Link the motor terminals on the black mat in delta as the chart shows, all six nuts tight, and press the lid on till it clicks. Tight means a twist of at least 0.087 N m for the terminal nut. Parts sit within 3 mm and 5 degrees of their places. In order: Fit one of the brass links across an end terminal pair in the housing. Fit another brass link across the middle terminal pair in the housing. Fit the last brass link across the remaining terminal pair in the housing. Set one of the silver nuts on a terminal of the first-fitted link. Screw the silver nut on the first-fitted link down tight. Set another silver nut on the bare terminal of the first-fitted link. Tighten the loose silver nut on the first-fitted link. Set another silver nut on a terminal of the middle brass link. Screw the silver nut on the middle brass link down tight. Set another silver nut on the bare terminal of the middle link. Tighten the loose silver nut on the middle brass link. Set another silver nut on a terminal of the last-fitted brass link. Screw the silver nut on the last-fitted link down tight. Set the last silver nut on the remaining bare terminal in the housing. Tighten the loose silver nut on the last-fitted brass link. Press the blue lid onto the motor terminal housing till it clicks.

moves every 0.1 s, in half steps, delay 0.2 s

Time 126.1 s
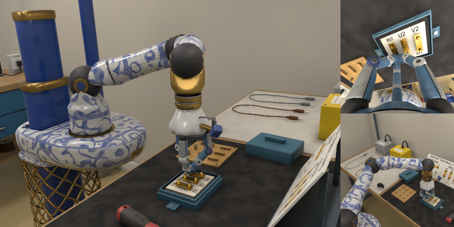C518 R507588422500600499400500497000t500494644i505503645m494502645e507530504

R502524502502538502500
R502522502502538500500
R502522502502538500500
R502522502502536500500
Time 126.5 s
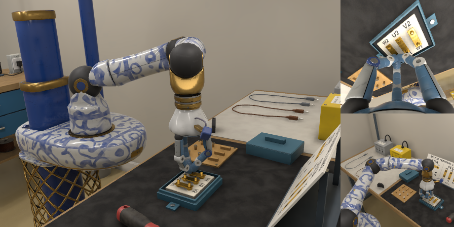C518 R507588422500600499402500521000t500494644i506503645m494502645e507531504

R504522500502538502500e506524500
R502522500502538502500
R502524500502538500500
R502524500500538500500
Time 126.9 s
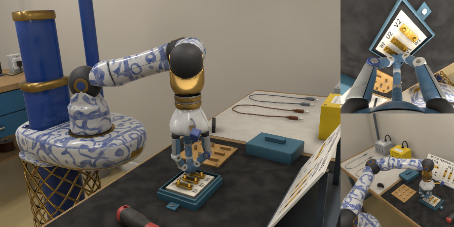C518 R507588423500600500413500548000t500494644i506503645m494503645e507533504

R502524500500538500500
R502524500502538500500
R502524500502536500500e504518498
R502524500502524500500e504520498
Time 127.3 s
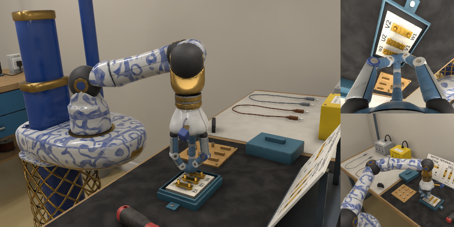C518 R507588423500600499428501569000t500494644i507502645m494503645e507533504

hold
R502524498502504500500
hold
hold
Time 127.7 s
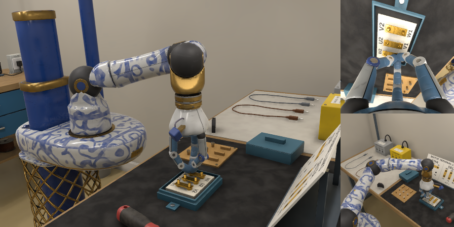C518 R507588423500600499438501578000t500494644i507502645m495504645e508534504

R502516498
R502510498t500515490i476489481m522487482
R502504498t500502498i492498494m506496495
R500500498t500492502i505505501m494503501
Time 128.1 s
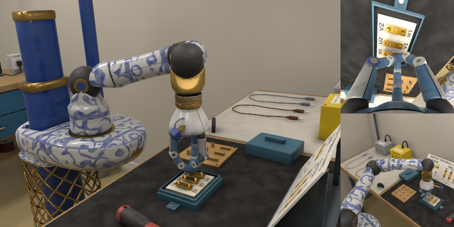C518 R507588423500600500438500578000t500494644i507502645m495504645e508534504

R500498500t500490503i507506502m491504502
R500498500t500489503i508507502m490504502
Rt500495501i504503501m495503501
Rt500499500m499501500
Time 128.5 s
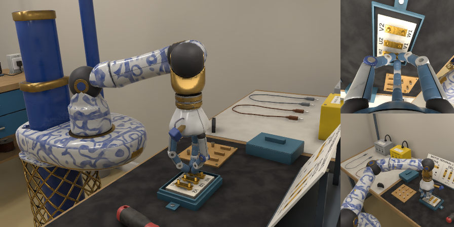C518 R507587423500600500438500579013t500485646i513507646m487507646e507533504

Rt500501500
hold
R500498500t500499500i501501500m499501500
R500490500
R500480502500494500500
R500478510500468500500
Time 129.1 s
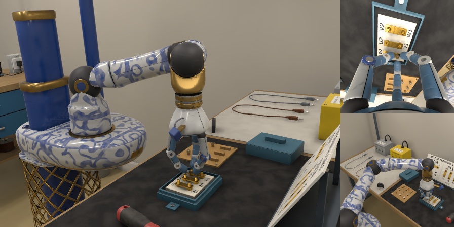C518 R507587423500600500438500579018t500483647i514509646m486509646e507533504

R504482522500438500500e500486522
R506488542500412500500e500482540
R507496556500396502500e499480556
R507500564500390502500e495476564
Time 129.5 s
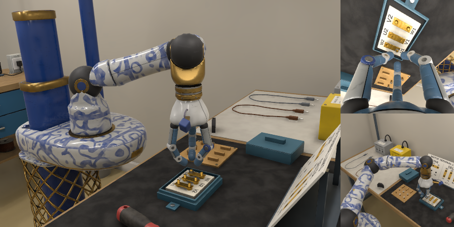C518 R508583427500600500413500549019t500482647i515509646m485509646e507529508

R507500566500390500500e491474566
R509500568502388500500e487472566
R509500566502390502500e483470564
R509500566500388502500e479468564
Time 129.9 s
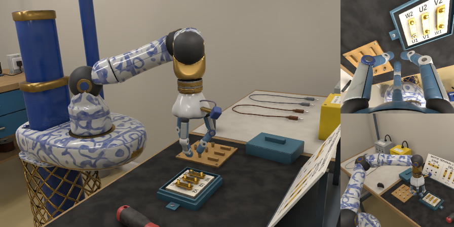C518 R510583441500600500404500472019t500482647i515509646m485509646e505524522

R507500568500390500500e475468564
R507500568502390500500e471466560
R507500566502388502500e467464556
R507502562500388502500e463462552
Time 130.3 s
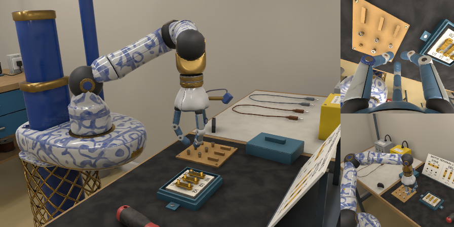C518 R511583455500600500453500412019t500482647i515509646m485509646e500517536

R507504558500392500500e462462546
R506514544502408500500e472472528
R504522530502428500500e482482516
R504522514500458500500
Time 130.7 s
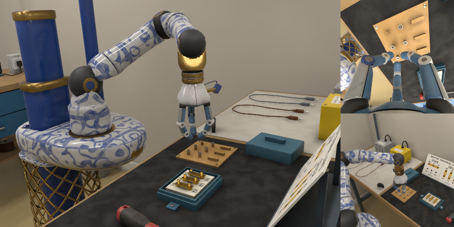C518 R513584467500600500526500403019t500482647i515509646m485509646e493510545

R500518504500484500500
hold
hold
hold
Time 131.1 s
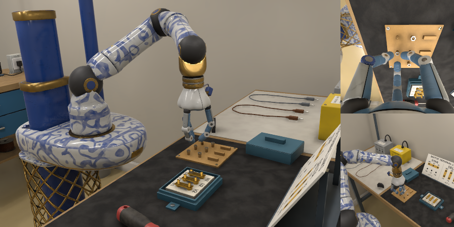C518 R513588469500600500544500410019t500482647i515509646m485509646e492509546

R502502500
R502506500
R502512500
R500516500
R500518500
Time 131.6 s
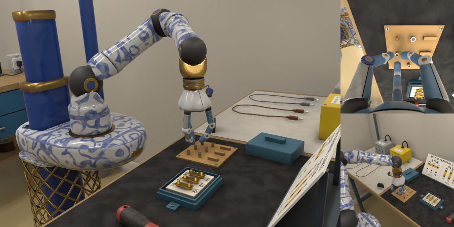C518 R513589469500600500543500410019t500482647i515509646m485509646e492510546

R500518500
R500514500
R500508500
hold
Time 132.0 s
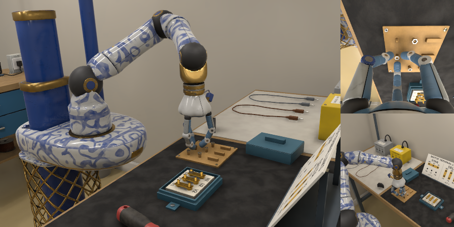C518 R513593469500600500543500410019t500482647i515509646m485509646e493511545

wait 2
Rt500505500i496497500m504497500
hold
Rt500505500i496497500m504497500
Rt500502499i497498499m503498499
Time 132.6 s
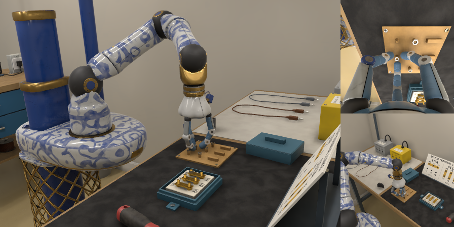C518 R513593469500600500543500410015t500485647i513508647m487508647e493511545

Rt500504498i494497497m506497497
Rt500501499i498499499m502499499
Rt500504499i495497498m505497498
hold
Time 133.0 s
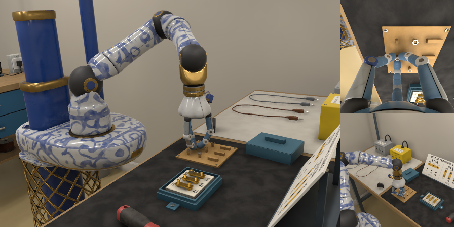C518 R513593469500600500543500410007t500488646i510506646m490506646e493511545

hold
hold
R500496500
R500490500i496498498m504498498
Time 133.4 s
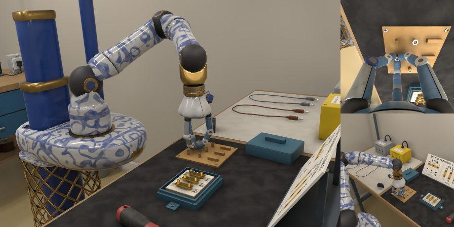C518 R513593469500600500543500410006t500489646i510505646m490505646e493511545

R500478500
R500468498500494500500t500503498m503498498
R498460486500470500500i497498498e492480488
R498458472500442500500t500502499e490470472
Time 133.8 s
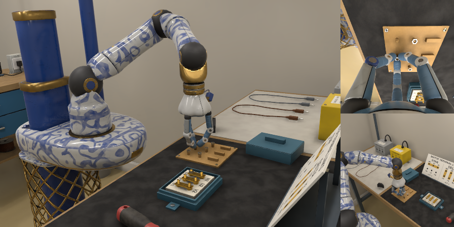C518 R513590469500600500544500410006t500489646i510505646m490506646e492509545

R499468448500418500500t500503499i496498498m504498498e495464446
R501484428500402500500e499464424
R501496416500396502500e501470412
R501498414498394500500e499476410
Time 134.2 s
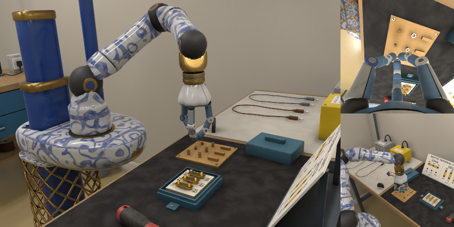C518 R513583461500600500579500439007t500489646i510506646m490506646e491502535

R499498412498392500500e497482410
R499498412498392500500e495490410
R501498412500394500500e493496412
R501500412500394498500e491500412
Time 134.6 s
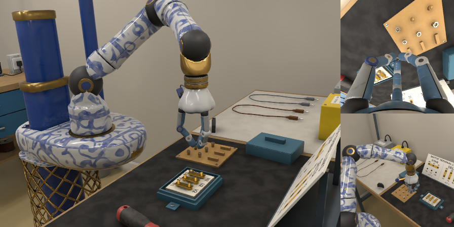C518 R513583443499600500599501511006t500489646i510506646m490506646e491498516

R499500416498394498500e489502418
R499500424498396498500e489506426
R501506444498410500500
R500514464498432500500
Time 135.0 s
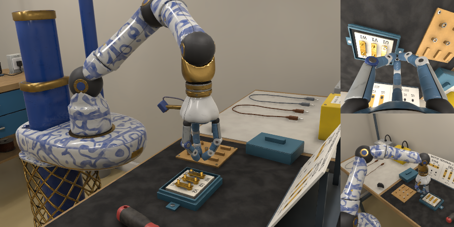C518 R513583425500600501564500577006t500489646i510506646m490506646e489499498

R500516484498462500500
R500514494500486500500
R500510500
hold
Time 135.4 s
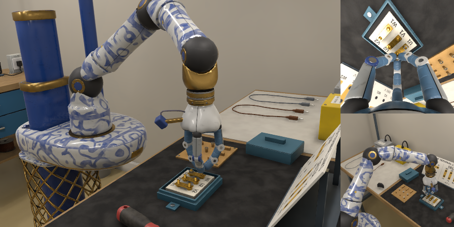C518 R513585418500600500528500596006t500489646i510506646m490506646e488500492

hold
hold
R500500502
R500502504
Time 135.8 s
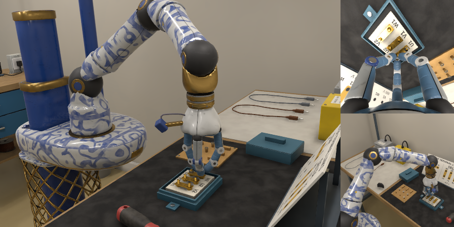C518 R513586418500600500528500596006t500489646i510506646m490506646e488500492

R500506504
R500508502
R500506500
R498504500
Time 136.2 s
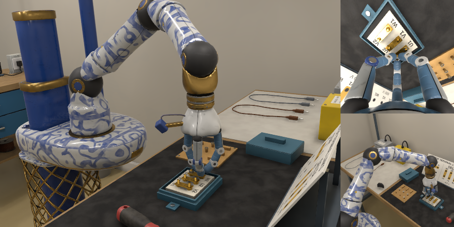C518 R513587419500600500528500596006t500489646i510506646m490506646e488500493

hold
R500502500
hold
hold
